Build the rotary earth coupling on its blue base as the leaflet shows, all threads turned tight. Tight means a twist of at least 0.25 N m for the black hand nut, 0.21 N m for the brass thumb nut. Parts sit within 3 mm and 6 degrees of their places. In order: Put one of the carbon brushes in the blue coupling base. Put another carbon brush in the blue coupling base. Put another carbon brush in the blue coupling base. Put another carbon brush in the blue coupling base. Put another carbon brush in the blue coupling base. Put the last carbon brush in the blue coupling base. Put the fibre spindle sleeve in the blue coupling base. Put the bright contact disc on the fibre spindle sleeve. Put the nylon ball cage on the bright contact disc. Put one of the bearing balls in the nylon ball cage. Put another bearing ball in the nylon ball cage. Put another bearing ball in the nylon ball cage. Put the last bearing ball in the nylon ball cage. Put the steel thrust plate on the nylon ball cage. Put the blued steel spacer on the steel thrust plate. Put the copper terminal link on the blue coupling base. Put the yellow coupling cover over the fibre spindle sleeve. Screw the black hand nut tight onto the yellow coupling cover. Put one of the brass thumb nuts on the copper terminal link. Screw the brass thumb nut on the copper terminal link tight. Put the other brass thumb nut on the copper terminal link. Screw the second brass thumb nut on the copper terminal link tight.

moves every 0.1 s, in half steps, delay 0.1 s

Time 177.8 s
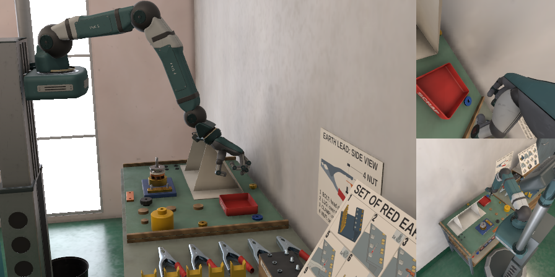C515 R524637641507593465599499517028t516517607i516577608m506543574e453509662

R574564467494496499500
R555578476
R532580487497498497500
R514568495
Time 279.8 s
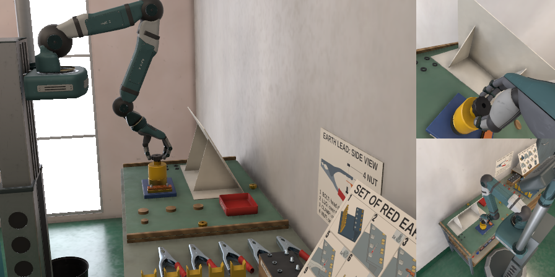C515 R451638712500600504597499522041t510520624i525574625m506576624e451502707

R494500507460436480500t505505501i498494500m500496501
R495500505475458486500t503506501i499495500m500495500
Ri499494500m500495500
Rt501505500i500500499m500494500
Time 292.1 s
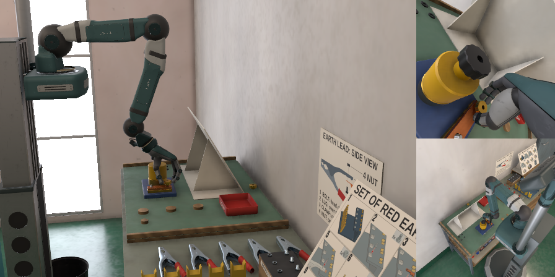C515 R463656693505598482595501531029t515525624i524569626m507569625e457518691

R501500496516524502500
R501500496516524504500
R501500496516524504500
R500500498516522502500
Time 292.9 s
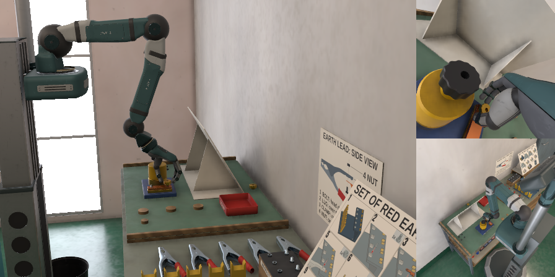C515 R462656696500600500600500508029t515525624i524569626m507569625e457518691

R473500493500500500500
R486500466500510500500
R496500450500516500500
R496502439500520502500m498491498
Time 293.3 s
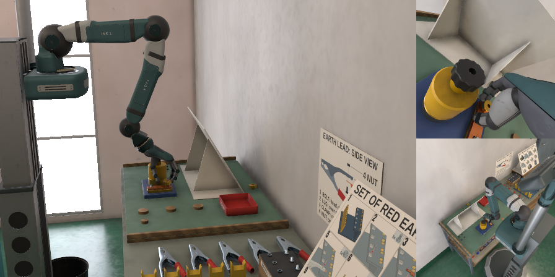C515 R459656694501600500600499506034t515525624i524569626m508579627e457519691

R512502449500516502500m498488497
R542502473i497490498
R550500504500498500500i498491498m500499500
R531500532500490500500i499498499m500502501
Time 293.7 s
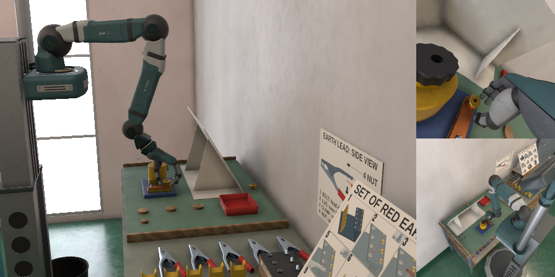C515 R465656687500600500600500498028t515525624i524569625m506567624e457518683

R509500547500484500500i500501500
R501498554500484500500
R485498546500486498500t511508500
R457500525t510512500
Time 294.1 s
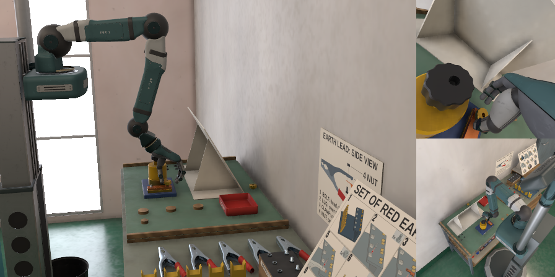C515 R466656696500600500600500508037t512517625i523569625m506569625e457517690

R446502493500502500500t504507500
R467500465500510500500t499501500
R490500450500516500500
R496502441500520502500t498498500m499491498
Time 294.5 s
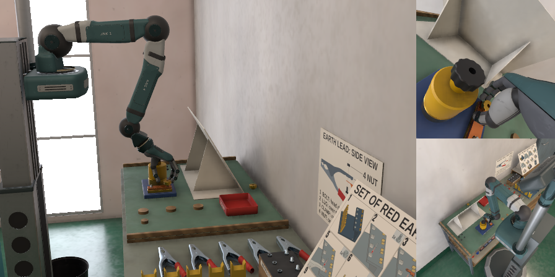C515 R459656694501600500600499507033t517526624i524569625m507579627e457519691

R512502449500516502500t499499500i499497500m499488497
R542502471i498490499m500493498
R552500505500498500500i499491499m500499500
R531500532500490500500i500498500m500502501
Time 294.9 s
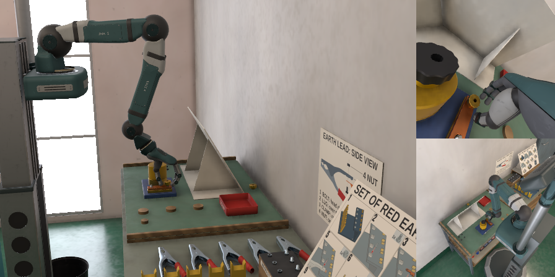C515 R465656687500600500600500498028t516525624i524569625m506567624e457519683

R507500549500486500500
R499500555500484500500i500502500
R485500546500486500500t511508500i500501500
R457500523t509512499
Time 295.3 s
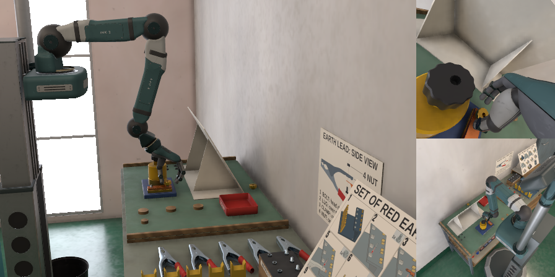C515 R466656696500600500600500509036t512517625i524569625m506569625e457518691

R447500491500502500500t503506499
R469498466500510498500t500501500
R491500463500512500500t498498500
R494502474m499490497
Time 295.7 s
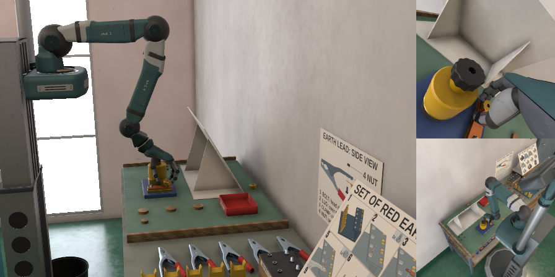C515 R459656694501600500600499507033t517526624i524569625m508579627e457519691

R493502488m499487497
Rm499486496
Ri498495499m499485496
R492502484500506502500i498494499m499484495
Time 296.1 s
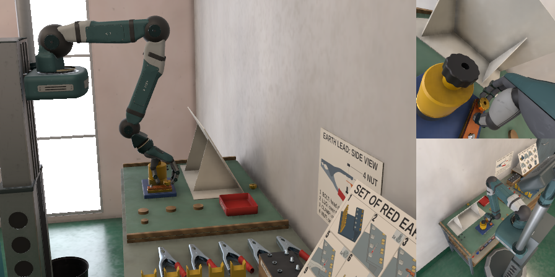C515 R460656693501600500600499505036t516524624i525573626m507577627e457519689

R491502461500512502500i498493499m499483495
R508502457500514502500i498491499m500484495
R541502475i498487498m500493498
R552500506500498500500i499489498m501505502
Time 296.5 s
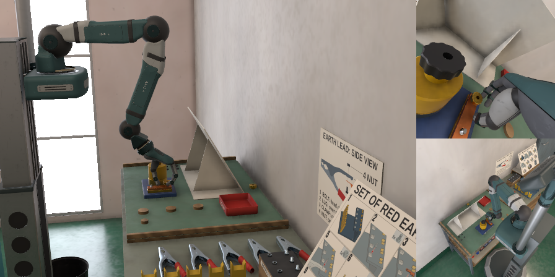C515 R461656687500600500600500498025t516524624i523570625m506560622e457519684

R531500534500490500500i500499500m500509503
R507500549500484500500i501504501
R499498555500484500500t506504500
R485498546500486500500t510509501m500502501
